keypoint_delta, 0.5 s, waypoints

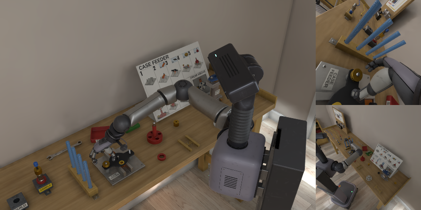R -263 1020 983, 0 100 0, -99 -1 -15, 61, tips 16 -4 102, 20 69 105, 5 70 105, -8 34 56. Base. Camera 1079, -2 60 80, 100 3 0

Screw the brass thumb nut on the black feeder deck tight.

R516500484488500497513500501t497513502i500500500r500500500 B500500500
